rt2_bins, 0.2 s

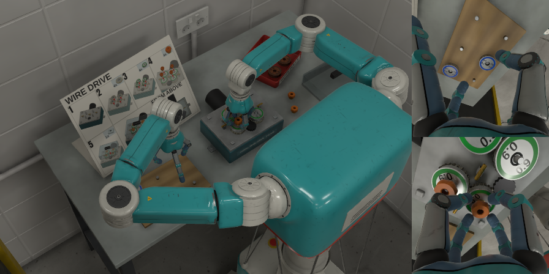R 364 9 119, 0 0 -100, -96 27 0, 34, tips 0 -24 123, 23 0 123, 0 24 123, -24 0 123. L 378 273 149, 1 0 -100, -33 -94 0, 60, tips 0 36 123, 90 0 114, 0 -37 123, -96 0 109. Base. Camera -376 769 1453, 46 -38 -80, -66 -75 -1

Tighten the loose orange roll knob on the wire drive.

0 128 128 129 129 127 217 181 128 128 128 128 128 128 128 128 128 128 128 128 128 128 128 128 128 128 135 128 128 128 128 128 128 128 128 128 128 128 128 128 128 128
